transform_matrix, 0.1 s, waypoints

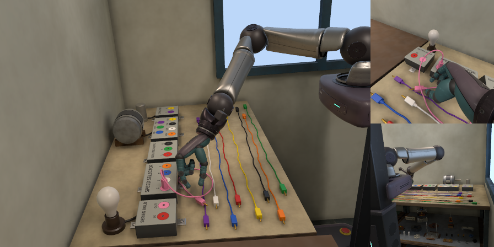R 590 184 50, -7 46 -88, 99 15 0, 11, tips 15 28 124, 15 65 126, 7 43 74, -10 40 66, -21 39 60. Base. Camera 600 985 580, 0 -92 -40, -100 3 -8
matrix: -0.131 0.989 -0.066 0.590 0.873 0.146 0.465 0.184 0.469 0.003 -0.883 0.050; gripper: 0.011; thumb: 0.015 0.028 0.124; index: 0.015 0.065 0.126; middle: 0.007 0.043 0.074; ring: -0.010 0.040 0.066; little: -0.021 0.039 0.060
base: 0.000 0.000 0.000

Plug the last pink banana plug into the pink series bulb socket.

matrix: -0.273 0.962 0.024 0.589 0.730 0.191 0.656 0.192 0.627 0.197 -0.754 0.031; thumb: 0.015 0.029 0.125; middle: 0.007 0.044 0.073
base: -0.001 0.000 0.000
